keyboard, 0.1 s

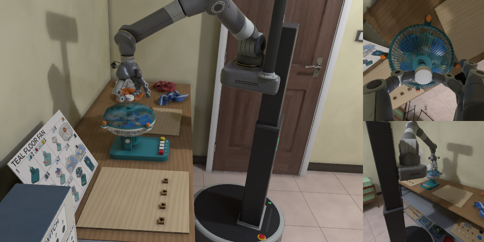R -212 527 1359, 2 100 4, 62 -4 78, 36, tips 0 -31 158, 30 95 176, 0 28 159, -30 95 176. Base. Camera 805, 2 42 91, 100 -6 0

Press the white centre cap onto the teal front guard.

> x15
